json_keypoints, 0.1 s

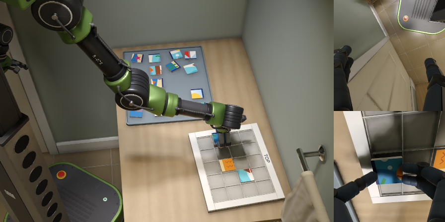R 370 -586 840, -1 0 -100, -76 -65 0, 38, tips 0 -28 129, 12 27 130, -12 27 131. L 156 225 915, 21 1 -98, -98 -5 -21, 126, tips 0 75 145, 12 -74 147, -12 -74 147. Base. Camera -559 -908 2253, 53 31 -79, 51 -86 0
{"right": {"points": [370.7, -586.1, 959.8, 392.0, -567.1, 839.7, 348.2, -604.8, 839.9], "thumb": [0.0, -27.8, 129.0], "index": [11.5, 27.0, 130.4], "middle": [-11.5, 27.1, 130.7]}, "left": {"points": [131.4, 223.5, 1031.9, 85.1, 221.4, 899.3, 227.8, 228.8, 929.9], "thumb": [0.0, 75.2, 145.4], "index": [11.5, -74.1, 146.5], "middle": [-11.5, -74.1, 146.5]}, "base": [0.0, 0.0, 0.000]}

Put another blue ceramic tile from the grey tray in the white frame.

{"right": {"points": [371.3, -589.2, 955.8, 386.9, -575.1, 835.8, 354.4, -603.1, 835.9], "thumb": [0.0, -22.6, 127.2], "index": [11.5, 23.9, 129.4], "middle": [-11.5, 22.6, 129.4]}, "left": {"points": [131.4, 223.4, 1032.0, 85.1, 221.2, 899.4, 227.8, 228.6, 929.9]}}
